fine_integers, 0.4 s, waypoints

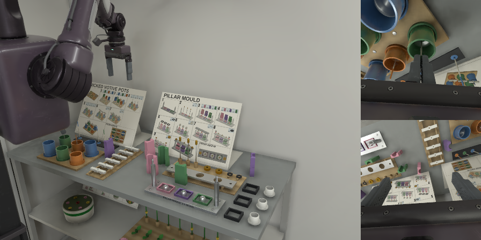R 472 85 421, 0 0 -100, 0 100 0, 110. L 381 470 97, 26 -17 -95, 55 83 0, 2. Base. Camera -325 -970 729, 69 63 -37, 67 -75 -3
47163,8524,42090,12,-31396,45,11000,38087,47043,9733,8160,27178,-1321,180,0,0,0

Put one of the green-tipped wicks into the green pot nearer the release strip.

47187,8525,42088,20,-31411,23,11000,38089,47126,9762,8180,27165,-1339,613,-3,21,2
